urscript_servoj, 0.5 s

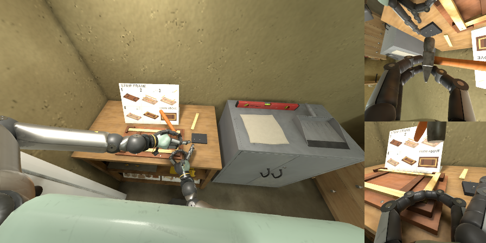R joints -1 11 -69 77 48 12 107, 458 67 48, 92 38 -3, 38 -92 4, 0, tips 0 -8 128, 23 104 128, 0 6 130, -23 106 126. L joints 74 59 -119 130 7 -26 -19, 464 54 205, 52 -67 -53, 76 65 -7, 13, tips 0 19 143, 23 -13 144, 0 -12 145, -23 -67 147. Torso joints 866. Base. Head 5 52. Camera 129 6 766, 62 5 -79, 8 -100 0
servoj([-0.0177, 0.1895, -1.2050, 1.3467, 0.8407, 0.2069, 1.8637]) # right
rq_move(255) # right
set_thumb([0.000, -0.008, 0.128]) # right
set_index([0.023, 0.104, 0.128]) # right
set_middle([0.000, 0.006, 0.130]) # right
set_ring([-0.023, 0.106, 0.126]) # right
servoj([1.2939, 1.0349, -2.0706, 2.2650, 0.1186, -0.4454, -0.3310]) # left
rq_move(228) # left
set_thumb([0.000, 0.019, 0.143]) # left
set_index([0.023, -0.013, 0.144]) # left
set_middle([0.000, -0.012, 0.145]) # left
set_ring([-0.023, -0.067, 0.147]) # left
set_torso([0.866])
set_base([0.000, 0.000, 0.0000])
set_head([0.0814, 0.9014])

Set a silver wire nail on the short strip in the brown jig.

set_thumb([0.000, -0.004, 0.125]) # right
set_index([0.023, 0.103, 0.128]) # right
set_middle([0.000, -0.001, 0.126]) # right
set_ring([-0.023, 0.106, 0.125]) # right
servoj([1.2951, 1.0346, -2.0676, 2.2681, 0.1175, -0.4471, -0.3313]) # left
rq_move(255) # left
set_thumb([0.000, 0.001, 0.136]) # left
set_index([0.023, -0.001, 0.140]) # left
set_middle([0.000, 0.003, 0.139]) # left
set_ring([-0.023, -0.062, 0.147]) # left
set_base([0.000, 0.000, -0.0001])
